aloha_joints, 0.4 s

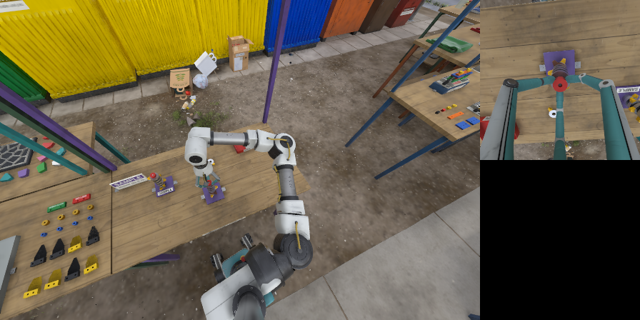R joints 105 34 -82 100 -80 101 -161, 487 -61 170, 0 0 -100, 67 74 0, 23, tips 0 -17 199, 16 9 199, -16 9 199. Torso joints 283. Camera 117 -39 953, 45 -25 -86, -49 -87 0
[1.824, 0.595, -1.439, 1.737, -1.401, 1.766, -2.809, 0.13, 0.000, -0.017, 0.199, 0.016, 0.009, 0.199, -0.016, 0.009, 0.199, 0.283]

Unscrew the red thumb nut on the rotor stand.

[1.826, 0.594, -1.440, 1.733, -1.399, 1.766, -2.760, 0.14, 0.000, -0.018, 0.199, 0.017, 0.009, 0.199, -0.017, 0.009, 0.199, 0.283]
